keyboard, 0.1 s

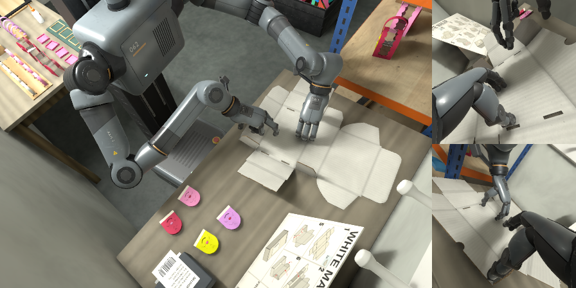R 24 795 478, 12 99 -3, 95 -12 -27, 96, tips 17 -13 122, 29 104 124, 6 107 125, -13 40 67. L 189 851 506, 1 100 -1, 37 1 93, 65, tips 15 -6 123, 27 -87 124, 6 -88 124, -16 -88 121. Base. Camera 869, -13 87 47, 99 15 0

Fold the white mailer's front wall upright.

R> a4 f1 w3 k1 l4 L> x2
